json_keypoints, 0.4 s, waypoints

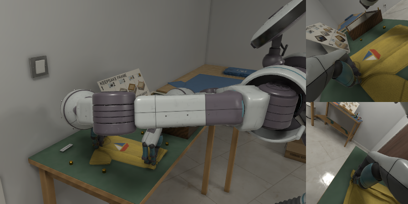R 504 262 24, 0 0 -100, -17 98 0, 0, tips 21 49 153, 30 61 154, 8 63 155. L 789 318 23, 1 0 -100, -18 98 0, 0, tips 21 -44 154, 30 -63 155, 4 -62 154. Base. Camera -72 1013 637, 58 -74 -34, -78 -62 3
{"right": {"points": [504.0, 261.4, 144.4, 505.3, 252.0, 24.4, 501.8, 271.7, 24.4], "thumb": [21.0, 49.4, 153.1], "index": [30.0, 60.6, 154.3], "middle": [8.1, 63.1, 155.0]}, "left": {"points": [788.4, 317.1, 143.1, 787.5, 327.4, 23.1, 791.1, 307.7, 23.1], "thumb": [21.5, -44.4, 154.4], "index": [29.7, -63.2, 155.1], "middle": [4.2, -62.3, 154.5]}, "base": [0.0, 0.0, 0.000]}

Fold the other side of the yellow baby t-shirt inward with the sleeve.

{"right": {"points": [504.2, 252.2, 166.9, 506.2, 243.2, 46.8, 502.7, 262.9, 47.0], "thumb": [27.8, 92.8, 130.0], "index": [27.8, 30.8, 138.7], "middle": [6.9, 47.2, 146.0]}, "left": {"points": [791.6, 309.7, 166.2, 790.4, 319.5, 46.2, 794.0, 299.8, 46.2], "thumb": [27.7, -93.8, 129.7], "index": [27.9, -30.4, 138.5], "middle": [7.1, -47.0, 145.8]}, "base": [0.1, 0.0, 0.000]}
